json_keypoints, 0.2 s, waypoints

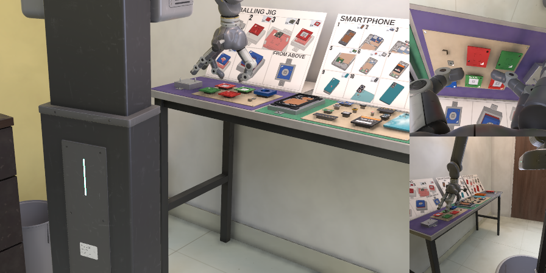R 619 -2 67, 14 1 -99, 13 99 3, 51, tips 0 -38 160, 30 125 157, 0 36 163, -30 125 157. Base. Camera -1024 -674 438, 86 40 -31, 43 -90 2
{"arm": {"points": [601.7, -3.1, 185.7, 613.9, -37.3, 65.9, 623.1, 33.0, 67.8], "thumb": [0.0, -38.5, 160.5], "index": [30.3, 124.5, 156.9], "middle": [0.0, 35.8, 162.6], "ring": [-30.3, 124.6, 156.8]}, "base": [0.0, 0.0, 0.000]}

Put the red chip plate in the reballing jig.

{"arm": {"points": [595.6, -0.6, 147.9, 608.3, -35.2, 28.2, 617.8, 35.5, 30.1], "thumb": [0.0, -38.6, 161.0], "index": [30.3, 124.1, 156.6], "middle": [0.0, 36.0, 162.7], "ring": [-30.3, 124.1, 156.6]}, "base": [0.4, 0.0, 0.000]}
